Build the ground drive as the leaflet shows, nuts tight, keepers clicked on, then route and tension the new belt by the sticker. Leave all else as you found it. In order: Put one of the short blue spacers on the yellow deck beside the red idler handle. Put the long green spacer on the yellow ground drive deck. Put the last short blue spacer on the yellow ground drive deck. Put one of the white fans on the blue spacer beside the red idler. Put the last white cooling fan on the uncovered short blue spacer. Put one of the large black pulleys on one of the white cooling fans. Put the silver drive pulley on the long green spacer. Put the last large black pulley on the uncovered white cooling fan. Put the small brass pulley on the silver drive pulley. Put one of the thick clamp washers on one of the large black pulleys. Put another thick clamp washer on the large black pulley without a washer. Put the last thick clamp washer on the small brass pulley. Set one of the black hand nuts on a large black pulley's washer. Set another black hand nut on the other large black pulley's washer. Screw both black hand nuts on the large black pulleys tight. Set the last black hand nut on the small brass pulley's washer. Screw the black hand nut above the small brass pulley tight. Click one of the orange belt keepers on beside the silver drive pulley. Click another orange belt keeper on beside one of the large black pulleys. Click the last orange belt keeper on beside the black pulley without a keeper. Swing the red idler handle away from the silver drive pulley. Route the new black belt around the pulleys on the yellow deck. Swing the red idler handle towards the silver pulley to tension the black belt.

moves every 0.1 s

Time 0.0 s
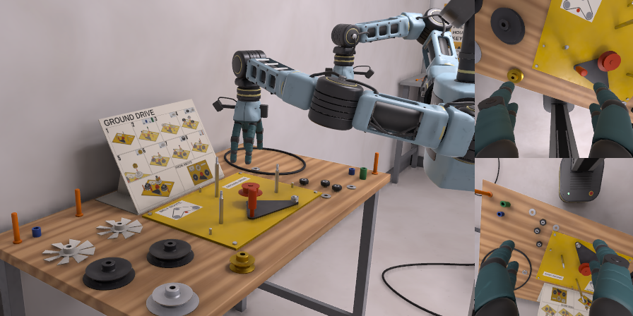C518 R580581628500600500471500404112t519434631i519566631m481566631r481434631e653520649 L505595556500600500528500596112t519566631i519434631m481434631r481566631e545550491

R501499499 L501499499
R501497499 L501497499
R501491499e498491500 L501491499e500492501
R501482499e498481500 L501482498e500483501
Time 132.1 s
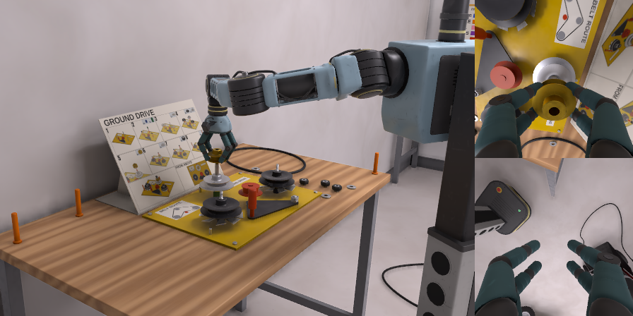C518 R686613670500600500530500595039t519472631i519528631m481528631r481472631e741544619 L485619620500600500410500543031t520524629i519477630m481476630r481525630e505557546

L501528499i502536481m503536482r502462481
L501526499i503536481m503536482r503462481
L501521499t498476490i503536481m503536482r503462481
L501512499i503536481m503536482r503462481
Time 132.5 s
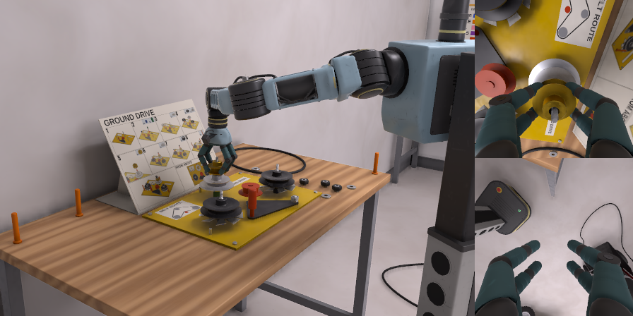C518 R686613670500600500530500595039t519472631i519528631m481528631r481472631e741544619 L485629620500600500410500543031t519524629i519477630m481476630r481525630e506560547

Li503536481m503536482r503462481
L501501499i503536481m503537482r503462481
Li503536481m503537482r503462481
Li503536480m503537481r503462480
Li503536480m503537481r503462480
Lt499487496i502520493m502520493r502479493
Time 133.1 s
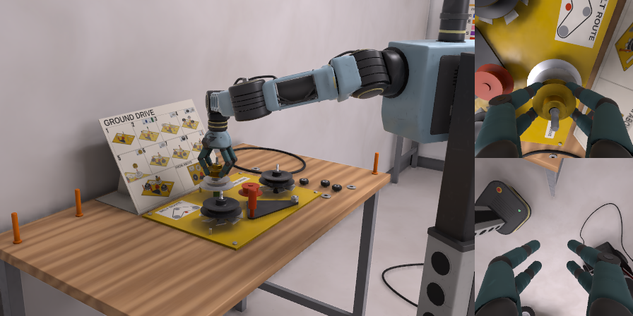C518 R686613670500600500530500595039t519472631i519528631m481528631r481472631e741544619 L485631620500600500410500543031t519524629i519477630m481476630r481525630e506560547

Lt500499500i500500501m500500501r500500501
Lt500502500i500498500m500498500r500502500
Lt500504500i500496500m500496500r500504500
Lt500510500i500489500m500490500r500510500
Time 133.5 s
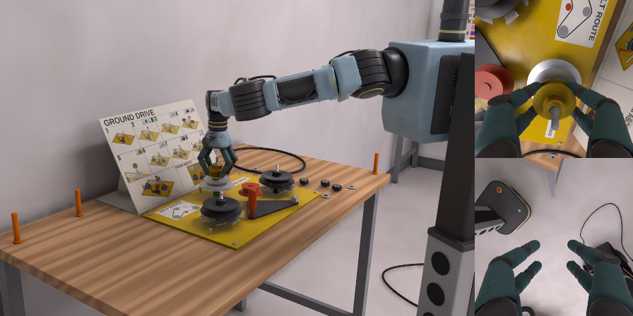C518 R686613670500600500530500595039t519472631i519528631m481528631r481472631e741544619 L486630620500600500410500543036t519527630i519474630m481473630r481528630e506560547

L500500499t499513501i500486501m500487501r500512501
Li500487501r500511501
Lt499504501i500494501m500495501r500504501
Li500499500m500499500
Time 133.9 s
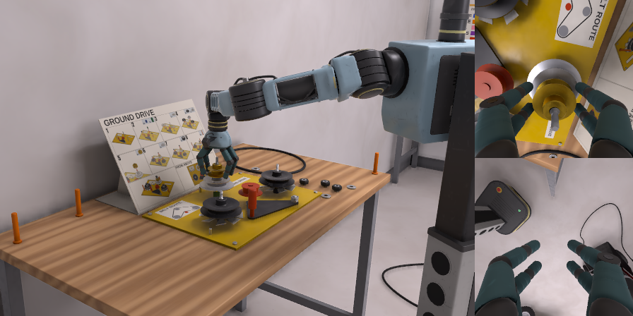C518 R686613670500600500530500595039t519472631i519528631m481528631r481472631e741544619 L485631620500600500410500543060t518538631i519462631m481462631r481538631e506560547

Lr500499500
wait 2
L501494499
L501486499
L500474499
L500465499
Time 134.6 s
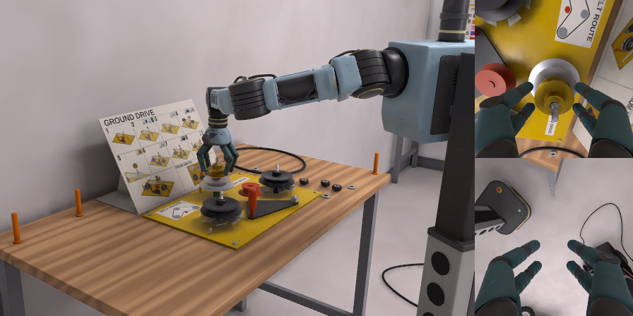C518 R686613670500600500530500595039t519472631i519528631m481528631r481472631e741544619 L486627620499600500410499543060t518538631i519462631m481462631r481538631e506559546

L500458499
L501458499
L501464499
L500474499
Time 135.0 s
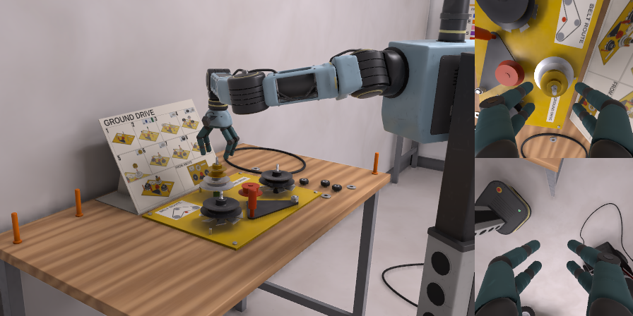C518 R686613670500600500530500595039t519472631i519528631m481528631r481472631e741544619 L486613620499600500410499543060t518538631i519462631m481462631r481538631e505555545

L500485499
hold
hold
hold
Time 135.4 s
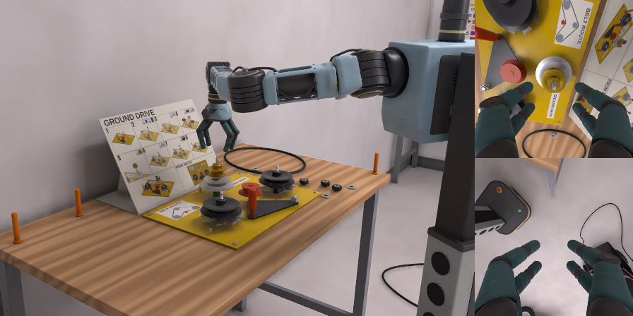C518 R686613670500600500530500595039t519472631i519528631m481528631r481472631e741544619 L485609620500600500410500543060t518538631i519462631m481462631r481538631e505554545

hold
Lt500501500i500499500m500499500r500501500
Lt500508502i500492502m500492502r500508502
Lt500518502i500482502m500482502r500518502
Lt500523500i500476500m500476500r500524500
Lt500519498i500479498m500479498r500521498
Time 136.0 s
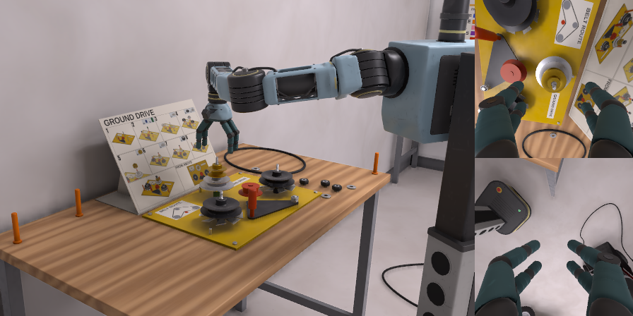C518 R686613670500600500530500595039t519472631i519528631m481528631r481472631e741544619 L485609620500600500410500543099t518558633i519443633m481443633r481557633e505554545

Li500487498m500487498r500513498
hold
hold
hold
L508502501500501500500t500488500i500512500m500512500r500488500
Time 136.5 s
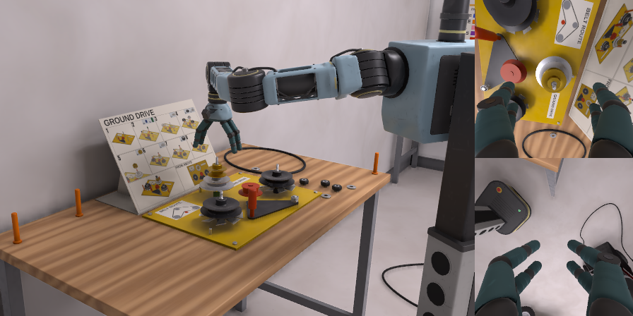C518 R686613670500600500530500595039t519472631i519528631m481528631r481472631e741544619 L485609620500600500410500543112t518565631i519434631m481434631r481566631e505554545

L517504503500502500500
L533508507500505500500t500489500i500512500m500511500r500489500
L545511510500507500500t500489499i500511499m500510499r500490499
L556515513500508499500t500488496i500511498m500511499r500490499
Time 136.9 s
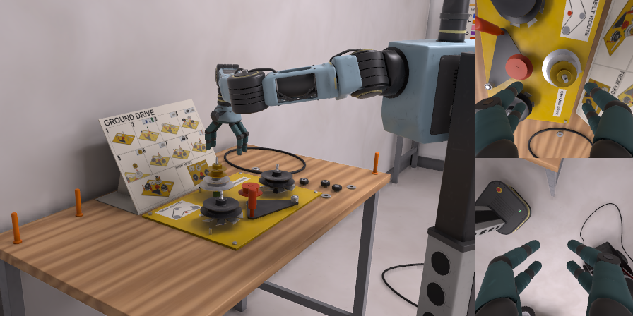C518 R686613670500600500530500595039t519472631i519528631m481528631r481472631e741544619 L492611621499600500411499546090t518553631i519447631m481446632r481554632e505555546

L561516514500509499500t500488491i500512493m500511495r500490496
L563516515500509499500t500482483i500514486m500512488r500489489
L563516515500509499500t500485484i500516483m500517482r500483482e506512521
L563517515500509499500i500513486m500514485r500485484e507511524
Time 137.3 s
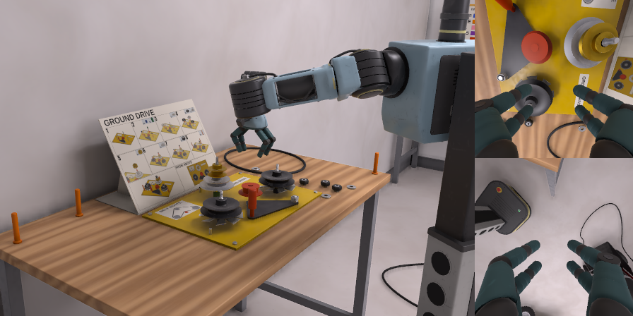C518 R686613670500600500530500595039t519472631i519528631m481528631r481472631e741544619 L516618627500600500417500556049t519530616i519465620m481463622r481538623e506559551

L563517515500509500500i500505494m500508492r500489489
L563517515501509500500i500503496m500504495r500496495
L563516514501509499500t500498499i500503499m500503499r500498500
L562516514500509499500t500493496i500512494m500511495r500490496
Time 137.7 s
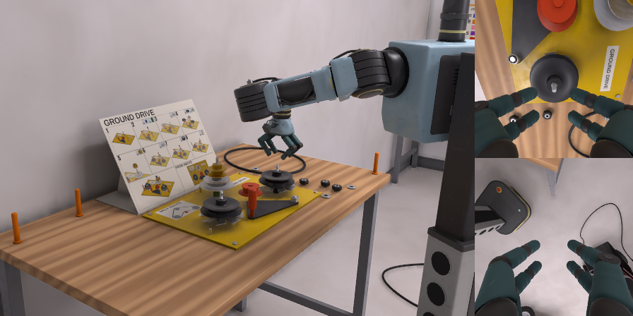C518 R686613670500600500530500595039t519472631i519528631m481528631r481472631e741544619 L537624632499600500424500565038t518527611i519472612m481472613r481528612e510564560

L562516514500509499500t500498499i500504499m500503499r500496498
L562517515500509499500t500502501i500498500m500498499r500501499
L563517515501509499500
L563517515501509500500
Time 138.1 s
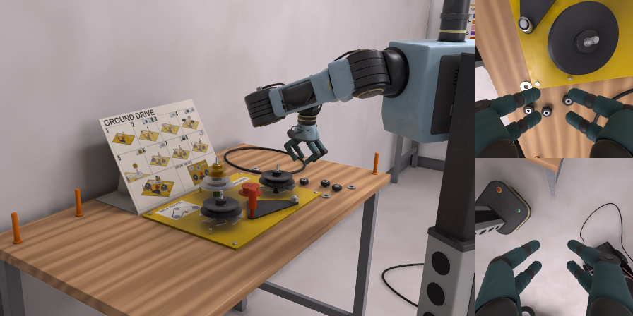C518 R686613670500600500530500595039t519472631i519528631m481528631r481472631e741544619 L556629636500600499430500572033t518525611i519476611m481475611r481524611e518570572

L563516514501509500500
L562516514500509500500
L561516514501509499500
L559518514501509499500
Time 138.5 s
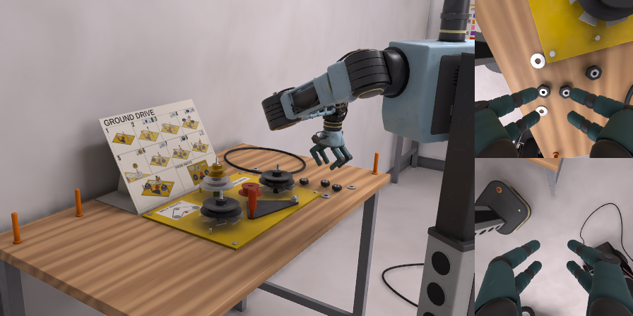C518 R686613670500600500530500595039t519472631i519528631m481528631r481472631e741544619 L581635642500600499439500580037t518526611i519473611m481473611r481526611e531575584

L554519513501509499500
L538521508
L521520504
L507515501
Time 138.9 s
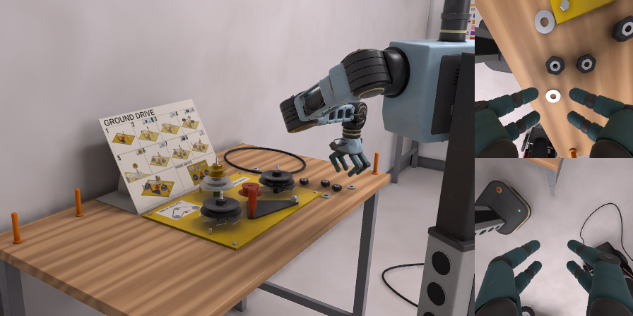C518 R687613670500600500530500595039t519472631i519528631m481528631r481472631e741544619 L596643646500600499446501584037t518526611i519473611m481473611r481527611e543578591

L501507499
hold
hold
hold
hold
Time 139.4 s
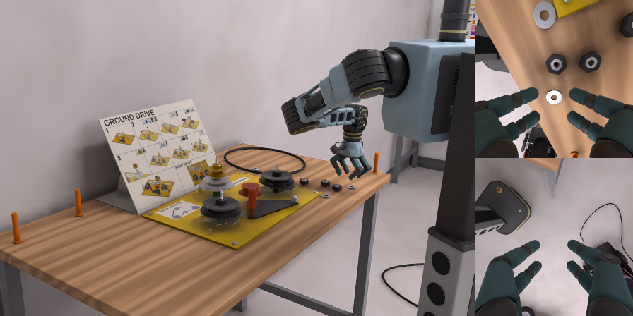C518 R686613670500600500530500595039t519472631i519528631m481528631r481472631e741544619 L596644646500600500446500584037t518526611i519473611m481473611r481527611e543579590

hold
L498500499
hold
hold
hold
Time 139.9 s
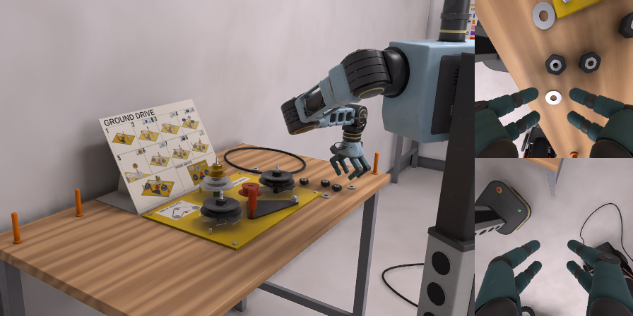C518 R686613670500600500530500595039t519472631i519528631m481528631r481472631e741544619 L596645646500600500446500584037t518526611i519473611m481473611r481527611e543579590

L499505498
L499512498
L499520497
L499525498500500501500
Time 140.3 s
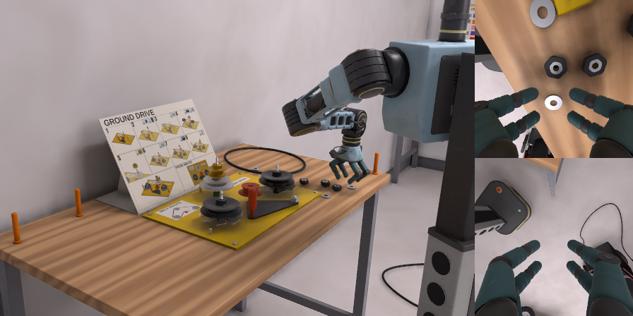C518 R686613670500600500530500595039t519472631i519528631m481528631r481472631e741544619 L596649645500600500446500584037t518526611i519473611m481473611r481527611e544580590

L499525498
L499521499
L499513498
hold
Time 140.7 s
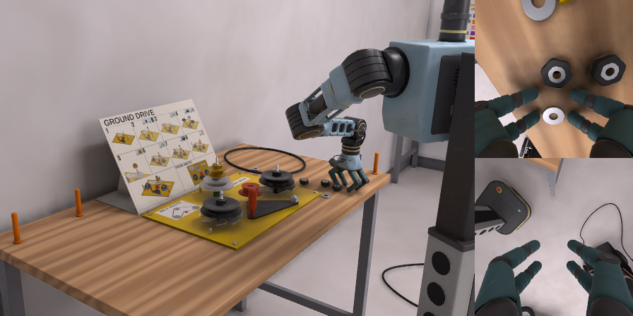C518 R686613670500600500530500595039t519472631i519528631m481528631r481472631e741544619 L595656645499600500446500584037t518526611i519473611m481473611r481527611e546582590

hold
Lt500496498i500504498m500504498r500496498
Lt500490498i500510498m500510498r500490498
Lt500490498m500510498r500490498
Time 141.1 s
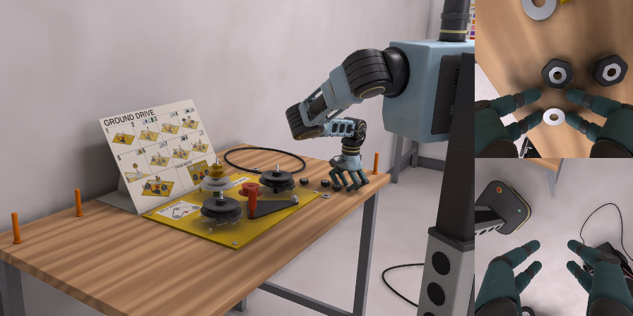C518 R686613670500600500530500595039t519472631i519528631m481528631r481472631e741544619 L595656645499600500446500584030t518523610i519476610m481477610r481523610e546582589

Lt500494499i500506499m500506499r500494499
Lt500495500i500505500m500499500r500500499
Lt500498498i500504497m500505497r500495497
hold
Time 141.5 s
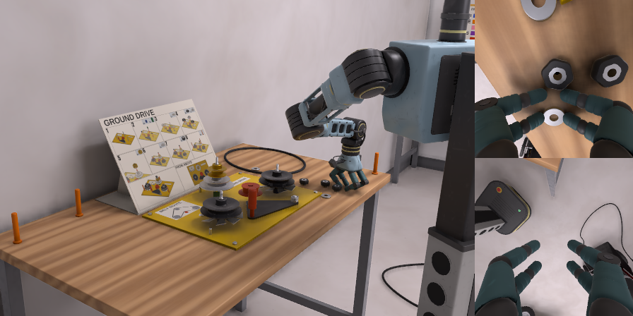C518 R686613670500600500530500595039t519472631i519528631m481528631r481472631e741544619 L595656645500600500446500584014t518515608i519485608m481480609r481519609e546582589

L500500499t500499499i500503498m500507498r500493498
hold
Lt500498500i500502500m500505499r500494498
Li500502499m500506497
Lt500498499i500502499r500493497
Li500502499m500507497r500492496
Li500502499m500508496
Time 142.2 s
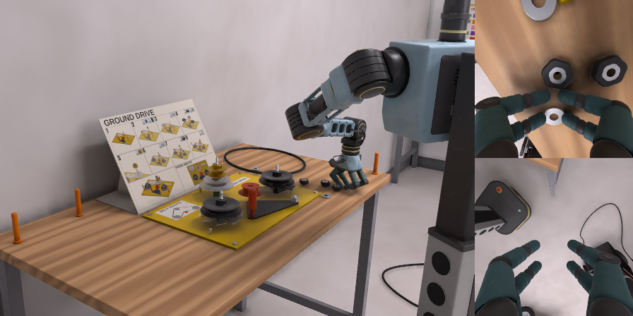C518 R686613670500600500530500595039t519472631i519528631m481528631r481472631e741544619 L595656645500600500446500584007t518512607i519489606m481482608r481518609e546582589

Lt500499499i500502499r500491495
Lt500499499i500503498m500509495r500490495
Lt500498499m500510495r500490494
Lm500510494r500489494
Li500502499m500511494r500488493
Lt500499499i500502499m500512493
Lt500499499i500502499r500487492
Lt500504503i500494505m500505501r500495500
Lt500504504r500494500
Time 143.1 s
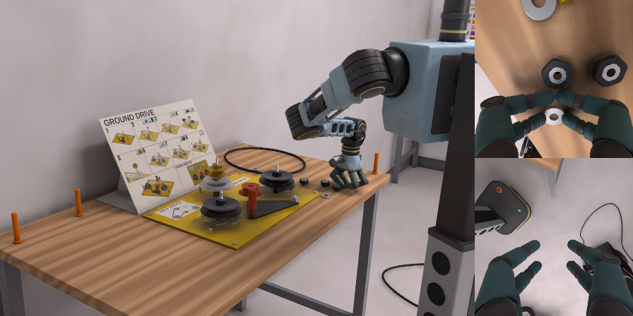C518 R686613670500600500530500595039t519472631i519528631m481528631r481472631e741544619 L595656645500600500446500584002t518510606i519492604m481482608r481518609e546582589

Lm500506501r500493500
Lm500507500r500492499
L499499499r500491498
L499491499m500508498
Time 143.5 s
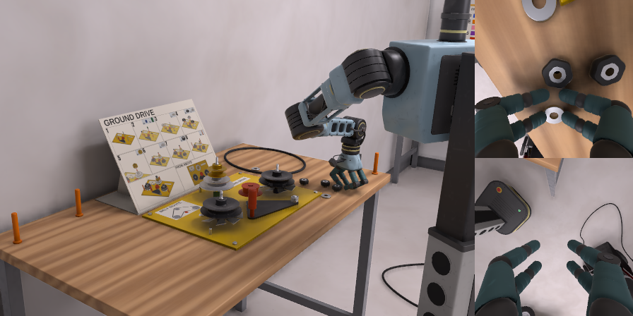C518 R686613670500600500530500595039t519472631i519528631m481528631r481472631e741544619 L595655645500600500446500584010t518513609i519487609m481482611r481518611e546582589

L496478498r500490496
L491461497m500510496r500490495
L479453493m500510495r500489494
L466453489m500511493
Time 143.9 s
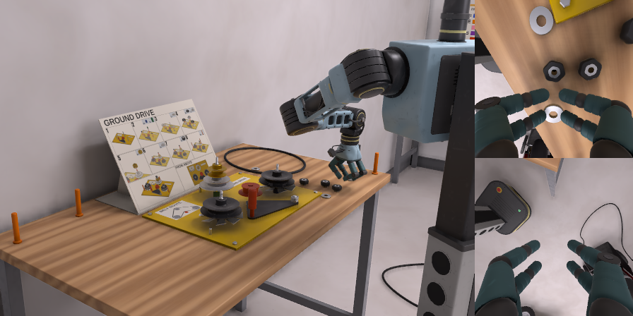C518 R686613670500600500530500595039t519472631i519528631m481528631r481472631e741544619 L593645645500600500446500584011t518513609i519487609m481482613r481517612e541579589

L453461485m500512492r500489493
L444470483r500488492
L439477482m500513490r500488491
L438481481m500514490r500487491
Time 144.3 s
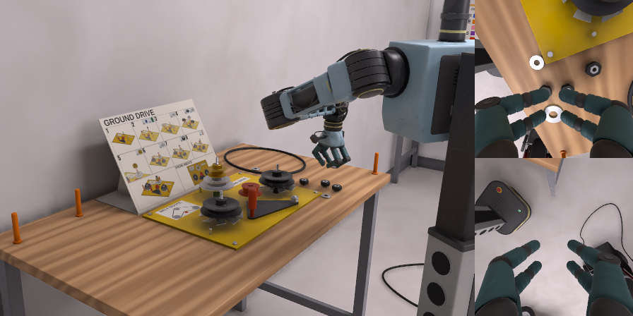C518 R686613670500600500530500595039t519472631i519528631m481528631r481472631e741544619 L575634640500600501446499584011t518513609i519487609m481482613r481517612e527573581

L437482481m500514489r500487490
L437482481m500515488r500486489
L437483481m500515487
L437483481r500485488
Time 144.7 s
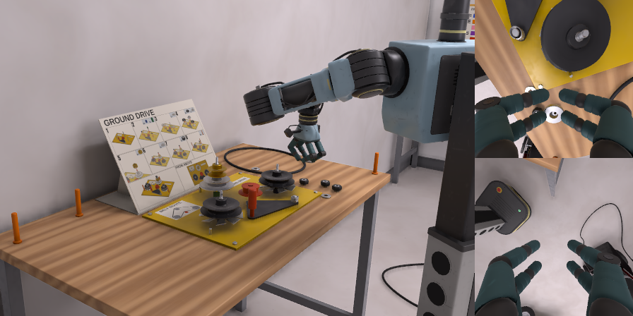C518 R686613670500600500530500595039t519472631i519528631m481528631r481472631e741544619 L554628634500600500446500584011t518513609i519487609m481482612r481518612e515568568

L438484481m500516486r500485487
L441486482r500484486
L452494485m500516486
L468505490m500517486r500483485
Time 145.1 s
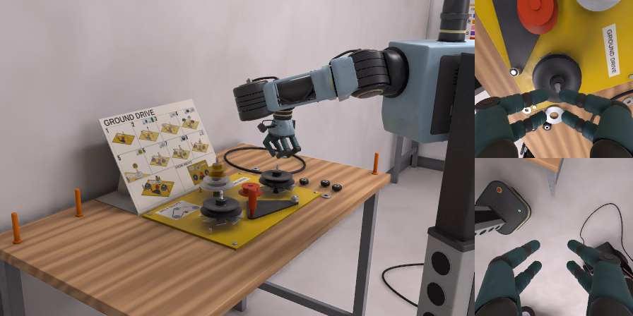C518 R686613670500600500530500595039t519472631i519528631m481528631r481472631e741544619 L534623629500600500446500584011t518513609i519487609m481483610r481518611e509562557

L484511494m500517486r500482485
Lr500481484
Lm500518485
Lr500480483
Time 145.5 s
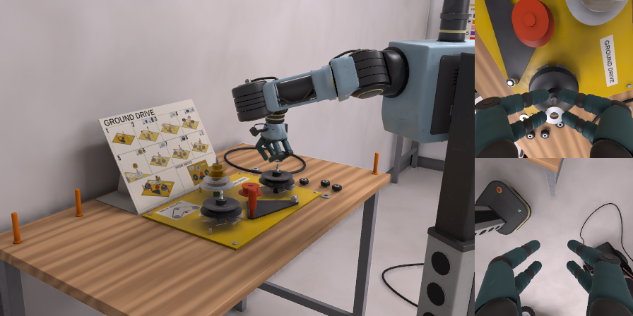C518 R686613670500600500530500595039t519472631i519528631m481528631r481472631e741544619 L530626628500600500446500584011t518513609i519487609m481483610r481518611e508562555

Lm500519484
Lr500479482
Lr500479481
Lm500520483r500478480
hold
Lm500521482r500477479
L500500499
Lm500522481r500476478
Lr500476477
L501500499
Lm500523480r500475476
hold
L500500499m500524479r500474475
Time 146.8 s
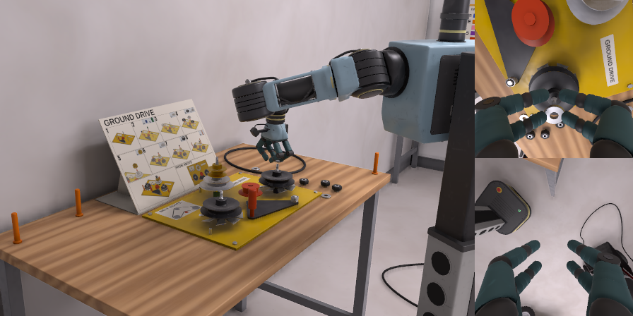C518 R686613670500600500530500595039t519472631i519528631m481528631r481472631e741544619 L530626628499600500446500584011t518513609i519487609m481483610r481518611e508562555

hold
Lm500524478
L500500499m500525477
L499504498
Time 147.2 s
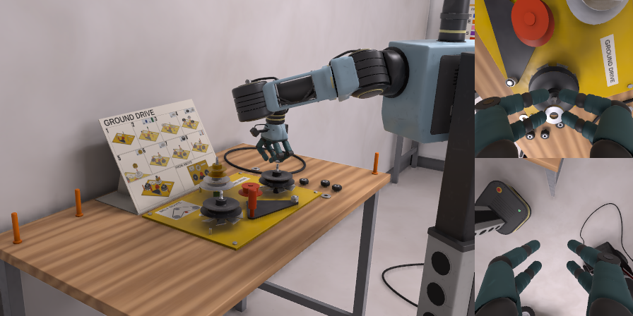C518 R686613670500600500530500595039t519472631i519528631m481528631r481472631e741544619 L530626628499600500446500584011t518513609i519487609m481483611r481518611e508563555

L498509497m500525476
L498514497
L499516497
L500516498
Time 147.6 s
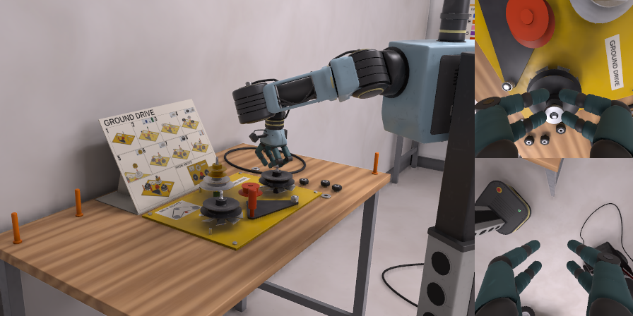C518 R686613670500600500530500595039t519472631i519528631m481528631r481472631e741544619 L529631627500600500446500584011t518513609i519487609m481483611r481518611e509564555

L500515499
L500510499
hold
hold
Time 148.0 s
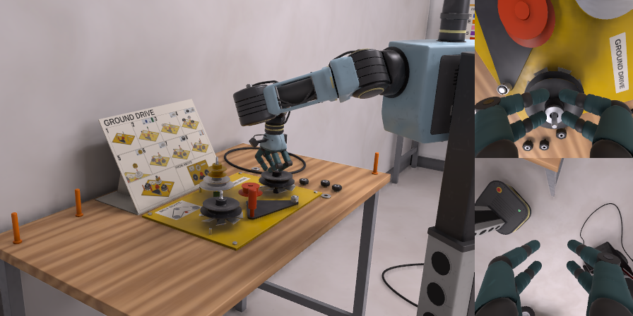C518 R686613670500600500530500595039t519472631i519528631m481528631r481472631e741544619 L529634627500600500446500584011t518513609i519487609m481483611r481518611e509565555

hold
L500502499
L500504500
hold
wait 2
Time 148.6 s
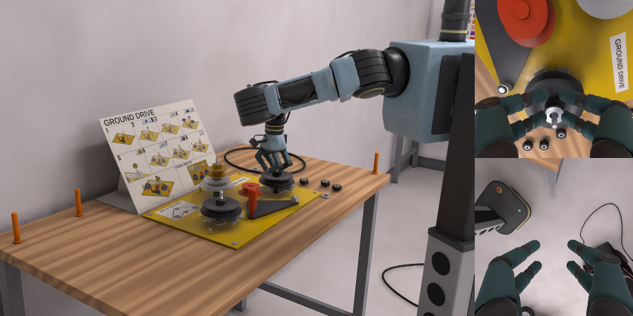C518 R686613670500600500530500595039t519472631i519528631m481528631r481472631e741544619 L529634628500600500446500584011t518513609i519487609m481483611r481518611e509565555

Lt500507500i500493500m500521478r500479477
Lt500513502i500487502m500516483r500483482
Lm500515484r500485483
Lt500507501m500514485r500486485
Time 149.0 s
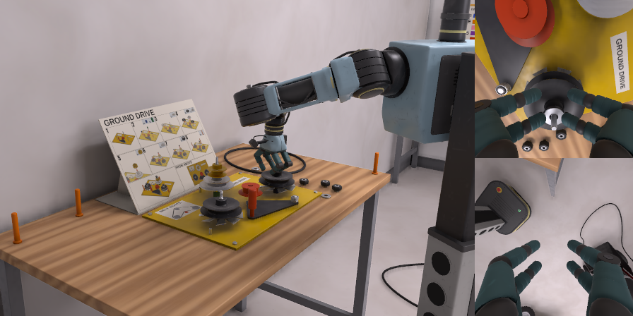C518 R686613670500600500530500595039t519472631i519528631m481528631r481472631e741544619 L529635628500600500446500584033t518525611i519476610m481482608r481518608e509565555

Lm500513487r500487487
Lm500512489r500488489
Lm500511491r500489490
Lm500510492r500490492
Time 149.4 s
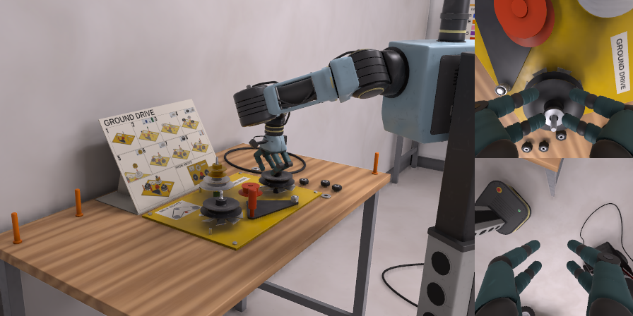C518 R686613670500600500530500595039t519472631i519528631m481528631r481472631e741544619 L529636628500600500446500584036t518526611i519474611m481482606r481518606e509566555

Lm500508494r500491493
Lm500507495r500492494
Lm500506496r500493496
Lm500505497r500495497
Lm500503498r500496498
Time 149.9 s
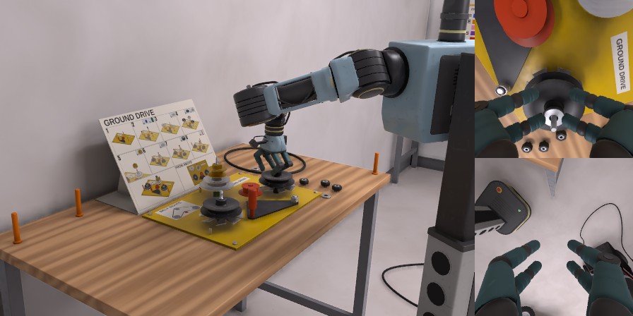C518 R686613670500600500530500595039t519472631i519528631m481528631r481472631e741544619 L529636628499600500446500584036t518526611i519474611m481482606r481518606e509566555

Lm500502499r500498499
Lm500501500r500499500
L500495499t500501501i500499501m500498502r500501502
L500487499m500497503r500503503
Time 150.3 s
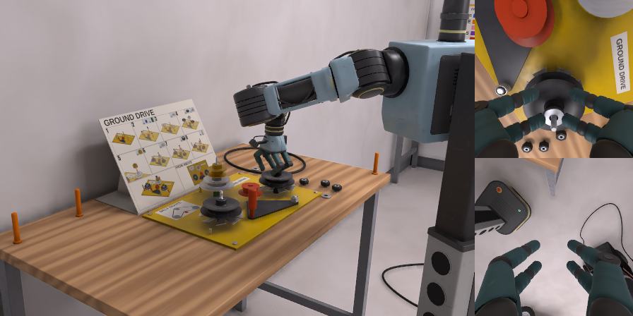C518 R686613670500600500530500595039t519472631i519528631m481528631r481472631e741544619 L529635628500600500446500584036t518527611i519474611m481481607r481518607e509565555

L505474498m500494504r500506504
L513462498m500493503r500507503
L529462497500501499500
L546473496e502496513
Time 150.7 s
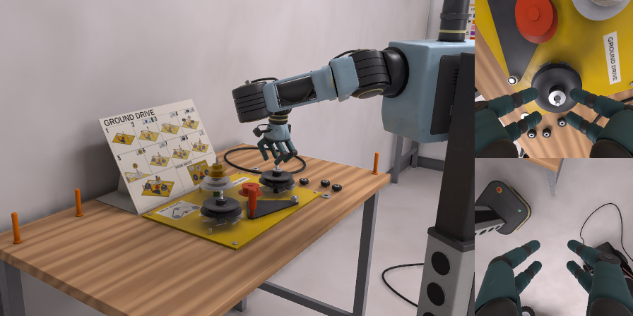C518 R686613670500600500530500595039t519472631i519528631m481528631r481472631e741544619 L533625627500600500446499584038t518527612i519473611m481475610r481525610e508563555

L560488495m500498501r500502501e507503521
L566499495
L566511495
L562523495
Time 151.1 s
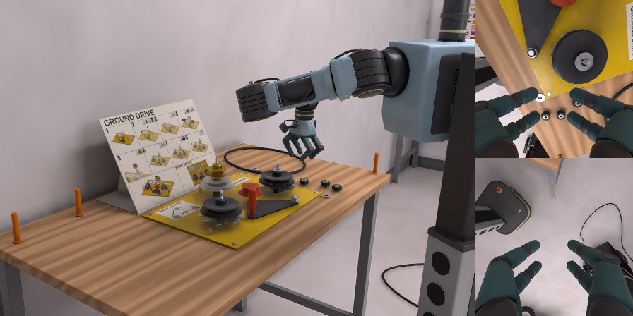C518 R686613670500600500530500595039t519472631i519528631m481528631r481472631e741544619 L555623626500600500447500585038t518527612i519473611m481473611r481526611e511565562

L551536495
L537548496
L522549497
L511542497
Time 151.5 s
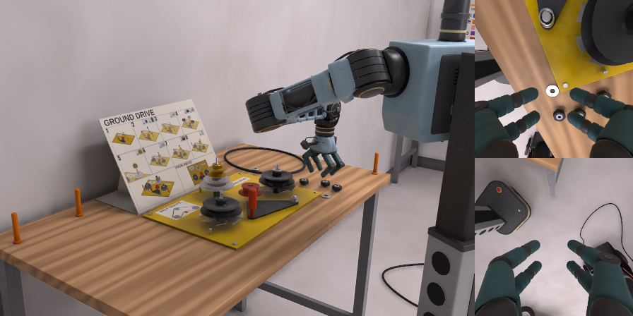C518 R686613670500600500530500595039t519472631i519528631m481528631r481472631e741544619 L569637625500600499447500584038t518527612i519473611m481473611r481526611e518573568

L503528498
L500515498
hold
hold
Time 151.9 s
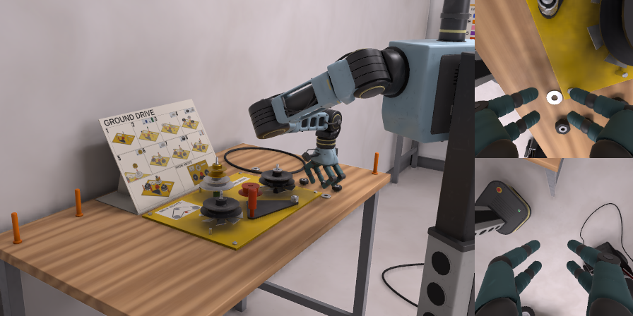C518 R686613670500600500530500595039t519472631i519528631m481528631r481472631e741544619 L570645624500600500447500585038t518527612i519473611m481473611r481526611e520576568

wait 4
L499499499
hold
hold
L499505499
L499512499
